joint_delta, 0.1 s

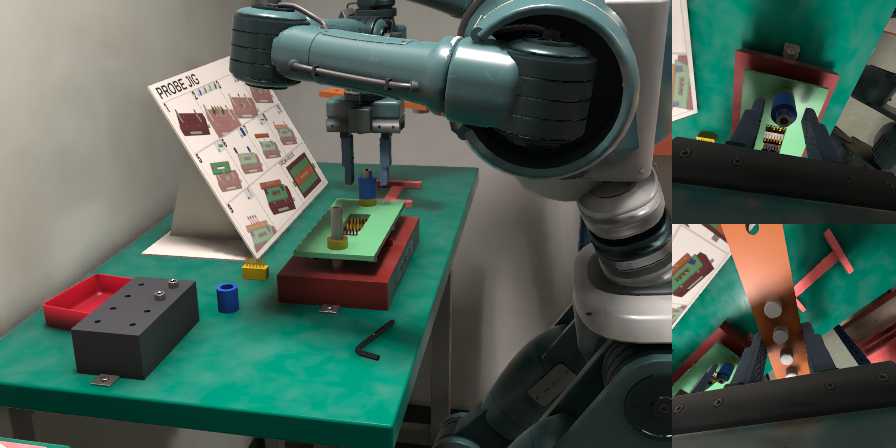R joints 90 79 -70 125 102 -106 -104, 333 -329 199, 0 0 -100, -47 -88 0, 40. L joints 97 -9 -94 93 -83 85 12, 309 -136 115, 0 0 -100, -100 -1 0, 44. Torso joints 338. Base. Camera 38 1051 456, 25 -91 -32, -97 -25 -3

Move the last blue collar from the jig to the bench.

R501499501500501499500490 L491500489500490490500500 B500500500
